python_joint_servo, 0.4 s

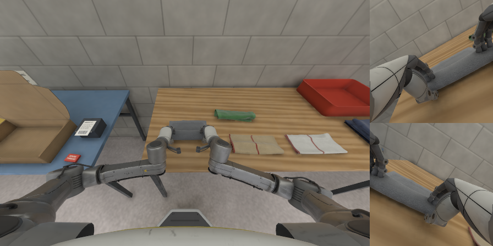R joints 20 37 -61 118 -20 -69 83, 560 -106 35, 36 14 -92, 93 -2 36, 34, tips 15 26 134, 25 76 135, 7 75 135, -12 76 131. L joints 28 37 -71 117 -20 -74 92, 555 74 33, 36 -14 -92, -93 -1 -36, 34, tips 14 -26 134, 25 -76 135, 6 -76 135, -12 -76 132. Torso joints 748. Base. Head 0 49. Camera 133 0 643, 66 0 -75, 0 -100 0
right.servo_j([0.355, 0.645, -1.065, 2.062, -0.351, -1.206, 1.441])
right.gripper.move(0.034)
right.move_thumb(0.015, 0.026, 0.134)
right.move_index(0.025, 0.076, 0.135)
right.move_middle(0.007, 0.075, 0.135)
right.move_ring(-0.012, 0.076, 0.131)
left.servo_j([0.493, 0.652, -1.243, 2.046, -0.353, -1.288, 1.597])
left.gripper.move(0.034)
left.move_thumb(0.014, -0.026, 0.134)
left.move_index(0.025, -0.076, 0.135)
left.move_middle(0.006, -0.076, 0.135)
left.move_ring(-0.012, -0.076, 0.132)
torso.move(0.748)
base.move(0.000, 0.000, 0.000)
head.move(0.001, 0.848)

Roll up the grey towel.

right.servo_j([0.343, 0.640, -1.066, 2.037, -0.366, -1.182, 1.450])
right.move_thumb(0.014, 0.026, 0.134)
left.servo_j([0.483, 0.646, -1.245, 2.022, -0.368, -1.267, 1.606])
